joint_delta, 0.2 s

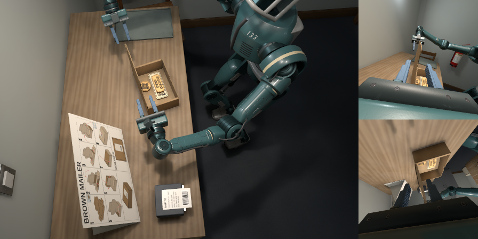R joints 85 30 -56 43 107 -100 -72, 605 -210 1060, -5 68 -73, -100 -2 5, 42. L joints 63 23 -18 50 119 -92 109, 604 156 1113, 0 -100 0, -100 0 -1, 39. Torso joints 373. Base. Camera 647 688 2083, -13 -39 -91, -94 33 0

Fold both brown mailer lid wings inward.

R505491497483493501493500 L500500500499500499499500 B500500500
